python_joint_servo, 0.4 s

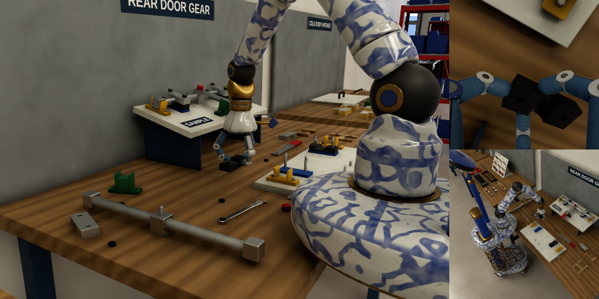R joints 18 34 -4 109 4 35 -110, 476 -158 56, 2 0 -100, 6 100 0, 37, tips 0 -24 131, 24 13 133, -24 13 133. Torso joints 578. Base. Camera -27 742 376, 50 -82 -26, -85 -52 0
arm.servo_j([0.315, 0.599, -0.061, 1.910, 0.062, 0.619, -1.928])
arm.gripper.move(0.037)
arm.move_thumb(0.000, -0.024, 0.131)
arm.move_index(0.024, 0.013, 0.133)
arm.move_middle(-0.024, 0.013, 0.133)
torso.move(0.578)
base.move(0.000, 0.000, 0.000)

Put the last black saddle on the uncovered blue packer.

arm.servo_j([0.320, 0.509, -0.184, 1.961, 0.139, 0.674, -1.642])
arm.gripper.move(0.022)
arm.move_thumb(0.000, -0.022, 0.130)
arm.move_index(0.011, 0.011, 0.127)
arm.move_middle(-0.011, 0.010, 0.127)
